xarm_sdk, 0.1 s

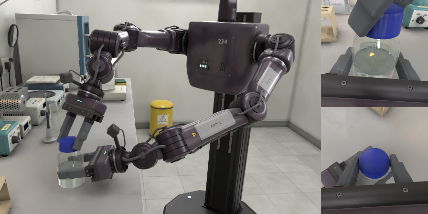R 759 -69 120, 55 2 -84, 5 -100 0, 53. L 765 -74 48, 59 -78 -20, -80 -60 0, 69. Camera 1158 529 436, -76 -58 -30, -62 79 3
right.set_servo_cartesian([759.4, -68.7, 119.6, 179.7, -33.2, 2.8])
right.set_gripper_position(406)
left.set_servo_cartesian([765.0, -74.1, 47.7, -179.0, -78.4, -54.2])
left.set_gripper_position(529)

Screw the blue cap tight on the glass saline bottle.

right.set_servo_cartesian([759.6, -67.7, 118.8, 179.7, -33.2, -11.9])
right.set_gripper_position(331)
left.set_servo_cartesian([766.8, -73.5, 47.0, -180.0, -78.1, -53.0])
left.set_gripper_position(452)
